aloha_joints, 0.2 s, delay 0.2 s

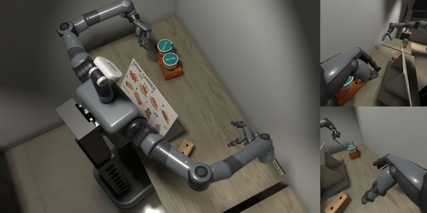R joints 26 96 -37 81 156 -78 -36, 450 -420 218, -41 59 -70, 83 56 -1, 96, tips 17 -13 122, 29 104 124, 6 107 125, -18 107 121. L joints 15 83 -10 102 145 -80 -23, 434 269 266, -53 -51 -68, -61 78 -12, 0, tips 17 -37 124, 25 -60 126, 6 -44 68, -13 -41 61. Torso joints 703. Base. Camera -148 -685 1792, 24 35 -90, 77 -64 -4
[0.266, 1.446, -0.183, 1.788, 2.527, -1.391, -0.399, 0.00, 0.017, -0.037, 0.124, 0.025, -0.060, 0.126, 0.006, -0.044, 0.068, -0.013, -0.041, 0.061, 0.447, 1.674, -0.654, 1.414, 2.723, -1.367, -0.629, 1.00, 0.017, -0.013, 0.122, 0.029, 0.104, 0.124, 0.006, 0.107, 0.125, -0.018, 0.107, 0.121, 0.703, 0.000, 0.000, 0.000]

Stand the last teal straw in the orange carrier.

[0.337, 1.495, -0.265, 1.832, 2.497, -1.231, -0.108, 0.00, 0.018, -0.042, 0.123, 0.025, -0.054, 0.124, 0.006, -0.044, 0.068, -0.013, -0.041, 0.061, 0.446, 1.673, -0.654, 1.414, 2.723, -1.367, -0.630, 1.00, 0.017, -0.013, 0.122, 0.029, 0.106, 0.123, 0.006, 0.107, 0.125, -0.018, 0.107, 0.121, 0.704, 0.000, 0.000, 0.000]
